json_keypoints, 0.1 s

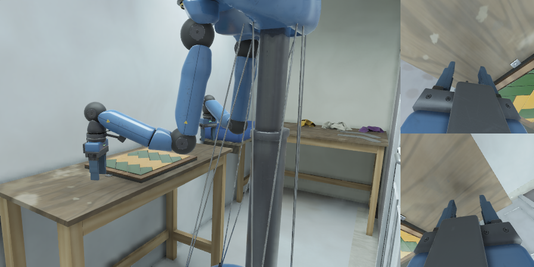R 381 -400 47, 0 0 -100, -50 -87 0, 57. L 381 397 48, 0 -1 -100, 49 -87 1, 57. Base. Camera -450 1064 388, 51 -84 -18, -85 -52 2
{"right": {"points": [380.7, -400.7, 167.3, 399.8, -366.9, 47.3, 361.2, -433.7, 47.2]}, "left": {"points": [380.2, 398.3, 167.6, 399.4, 363.8, 47.9, 361.7, 431.1, 47.3]}, "base": [0.0, 0.0, 0.000]}

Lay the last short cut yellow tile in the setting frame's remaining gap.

{"right": {"points": [380.6, -401.1, 167.2, 399.6, -367.3, 47.3, 361.1, -434.1, 47.1]}, "left": {"points": [381.3, 399.2, 167.5, 400.5, 365.5, 47.6, 362.4, 432.5, 47.4]}, "base": [-0.1, -0.2, 0.000]}
